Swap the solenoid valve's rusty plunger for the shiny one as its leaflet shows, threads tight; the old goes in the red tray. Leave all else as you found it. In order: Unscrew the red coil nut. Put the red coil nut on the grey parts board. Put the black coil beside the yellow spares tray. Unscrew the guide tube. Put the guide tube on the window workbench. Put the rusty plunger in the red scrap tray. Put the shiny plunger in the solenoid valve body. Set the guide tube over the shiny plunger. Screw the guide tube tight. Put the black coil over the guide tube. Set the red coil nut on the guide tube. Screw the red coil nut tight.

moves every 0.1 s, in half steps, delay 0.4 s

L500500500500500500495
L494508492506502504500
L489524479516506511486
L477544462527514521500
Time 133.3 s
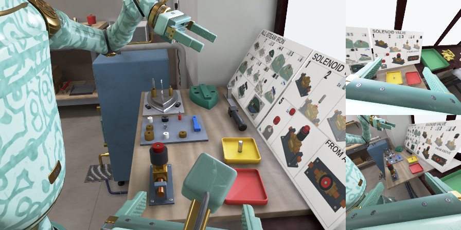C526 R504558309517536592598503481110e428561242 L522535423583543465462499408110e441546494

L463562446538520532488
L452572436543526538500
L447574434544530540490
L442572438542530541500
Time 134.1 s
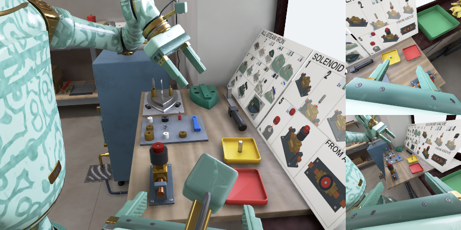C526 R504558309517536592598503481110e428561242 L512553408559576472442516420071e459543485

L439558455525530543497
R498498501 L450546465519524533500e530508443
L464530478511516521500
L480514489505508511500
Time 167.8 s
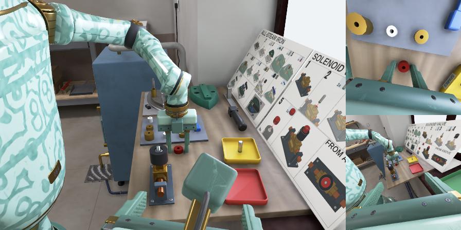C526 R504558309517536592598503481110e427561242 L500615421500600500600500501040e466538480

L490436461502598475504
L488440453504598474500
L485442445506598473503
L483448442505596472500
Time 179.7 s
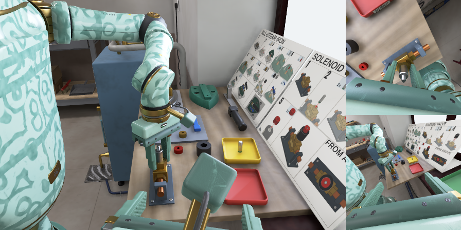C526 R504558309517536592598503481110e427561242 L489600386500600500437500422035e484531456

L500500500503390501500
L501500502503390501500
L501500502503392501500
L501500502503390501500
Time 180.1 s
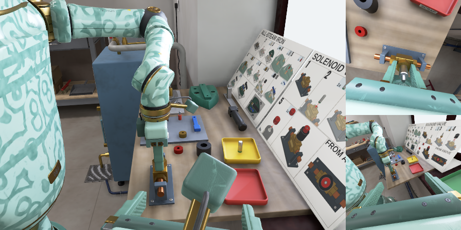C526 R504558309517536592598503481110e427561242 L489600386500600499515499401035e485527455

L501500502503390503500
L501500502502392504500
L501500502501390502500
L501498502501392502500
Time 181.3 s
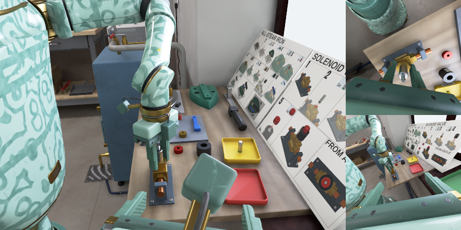C526 R504558309517536592598503481110e427561242 L489600386500600500549500587034e487514451

L498500501503420501500
L500500500503448501510
L498500501502476499500
L498498501500492500500
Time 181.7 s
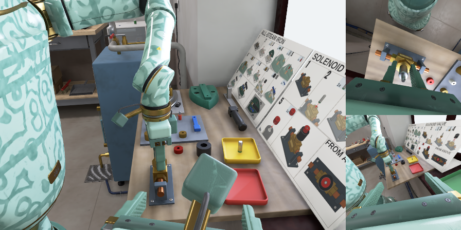C526 R504558308517536592598503481110e427561242 L489600386500600499470501596034e487510449

hold
L500500500500510500500
L500500500500550500500
L500500500500594500500
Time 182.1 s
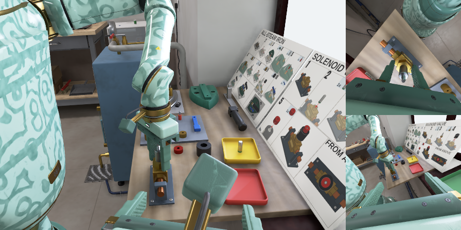C526 R504558309517536592598503481110e428561242 L489600386500600500441500580044e487507447

L500498500500614500500
L500498500499618498500
L500500500499620498500
L498500501500618500500
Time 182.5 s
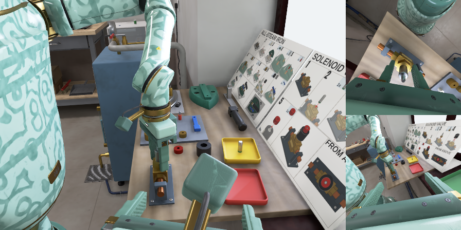C526 R504558308517536592598503481110e427561242 L489600386500600500463500593044e487508447

L498500501500616500500
L500500500497618499500
L500500500497618499500
L498498501500618500500
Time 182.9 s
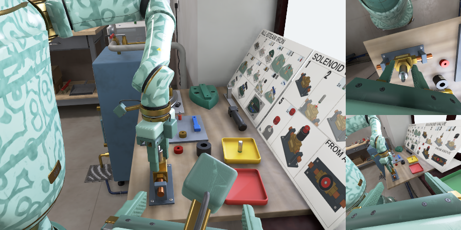C526 R504558309517536592598503481110e427561242 L489600386500600500549500587044e487513450

L498498501500618500500
L500500500499620498500
L500500500497620499500
L498500501497618499500
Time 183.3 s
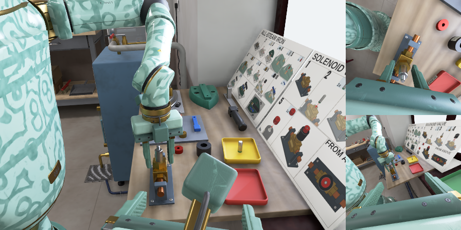C526 R504558309517536592598503481110e427561242 L489600386500600500596500528044e486517452

L500500500499618498500
L500500500499618498500
L499498498499618498500
L498500501499618498500
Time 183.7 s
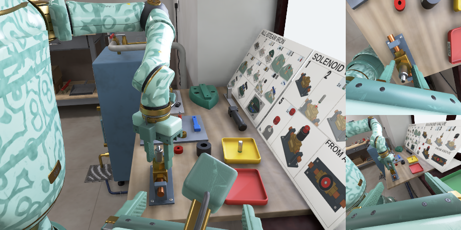C526 R504558309517536592598503481110e427561242 L489600386500600500575500434044e486522454

L498500501497618499500
L498500501498618501500
L500498500500616500500
L500498500499618498500
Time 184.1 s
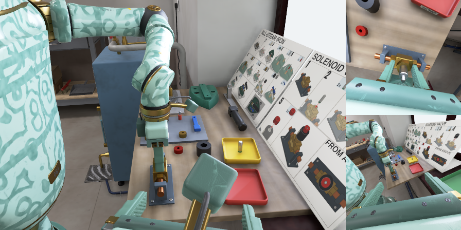C526 R504558309517536592598503481110e427561242 L489600386500600500496500400044e485526455

L500500500497620499500
L498500501497614499500
L498500501499586498500
L499500498500554500460
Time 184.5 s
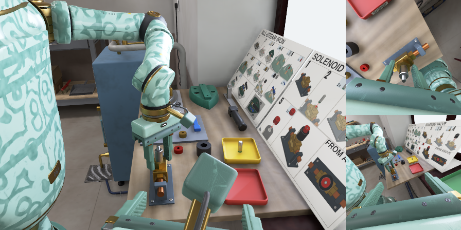C526 R504558309517536592598503481110e427561242 L489600386500600500420500440044e484530456

L499500498500524500460
L500498500500506500464
hold
L500498500500492500500
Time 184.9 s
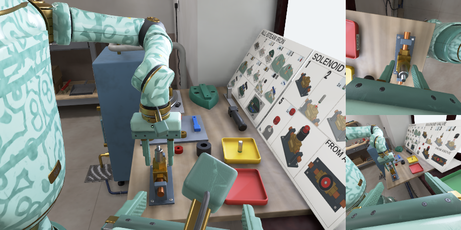C526 R504558309517536592598503481110e427561242 L489600386500600500400500504044e483534457

L500498500500450500500
L500498500500406500500
L500498500501386502500
L500498500503380501500
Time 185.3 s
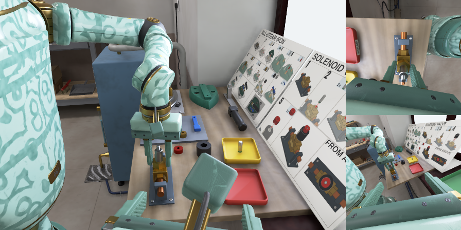C526 R504558309517536592598503481110e427561242 L489600386500600500401500514035e483534457

L500498500503384501500
L500498500501380502500
L500498500500380500500
L500498500502382499500
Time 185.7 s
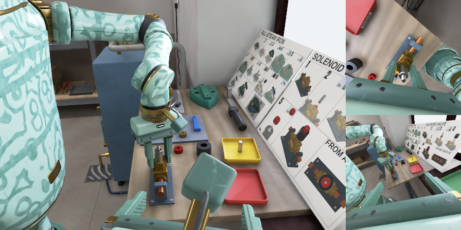C526 R504558309517536592598503481110e427561242 L489600386500600500409500458035e483532457

L500498500503382501500
L500498500503382501500
L500498500503382501500
L500498500503380501500
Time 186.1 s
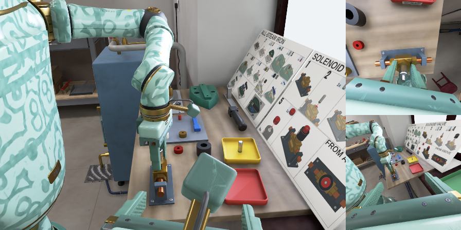C526 R504558309517536592598503481110e427561242 L489600386500600500476500403035e485527456

L500498500503384503500
L500498500502384504500
L500498500501382502500
L500498500501380502500
